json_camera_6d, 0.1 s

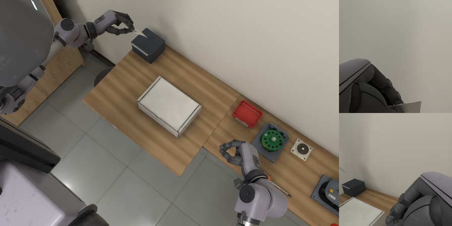R 176 118 876, -59 -7 81, 39 -90 21, 0, tips 15 41 124, 21 51 125, 5 49 125, -12 41 61, -27 39 55. L -156 -335 1072, 79 12 60, -46 76 46, 0, tips 15 -42 123, 21 -53 125, 5 -55 124, -12 -42 56, -28 -39 51. Base. Camera 1132, 1 -36 -93
{"right": {"position": [0.176, 0.118, 0.876], "rotation": [-0.713, -0.431, -0.552, 0.385, -0.900, 0.205], "gripper": 0.000, "thumb": [0.015, 0.041, 0.124], "index": [0.021, 0.051, 0.125], "middle": [0.005, 0.049, 0.125], "ring": [-0.012, 0.041, 0.061], "little": [-0.027, 0.039, 0.055]}, "left": {"position": [-0.156, -0.335, 1.072], "rotation": [0.399, 0.640, -0.657, -0.460, 0.759, 0.460], "gripper": 0.000, "thumb": [0.015, -0.042, 0.123], "index": [0.021, -0.053, 0.125], "middle": [0.005, -0.055, 0.124], "ring": [-0.012, -0.042, 0.056], "little": [-0.028, -0.039, 0.051]}, "base": [0.000, 0.000, 0.000]}

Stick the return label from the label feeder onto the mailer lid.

{"right": {"position": [0.176, 0.118, 0.877], "rotation": [-0.713, -0.432, -0.553, 0.385, -0.900, 0.205], "gripper": 0.000, "thumb": [0.016, 0.045, 0.123], "index": [0.021, 0.049, 0.125], "middle": [0.005, 0.048, 0.125], "ring": [-0.012, 0.041, 0.061], "little": [-0.027, 0.039, 0.055]}, "left": {"position": [-0.155, -0.335, 1.072], "rotation": [0.398, 0.640, -0.657, -0.460, 0.759, 0.460], "gripper": 0.000, "thumb": [0.016, -0.049, 0.121], "index": [0.021, -0.047, 0.122], "middle": [0.005, -0.052, 0.122], "ring": [-0.012, -0.043, 0.056], "little": [-0.027, -0.040, 0.051]}, "base": [0.000, 0.000, 0.000]}
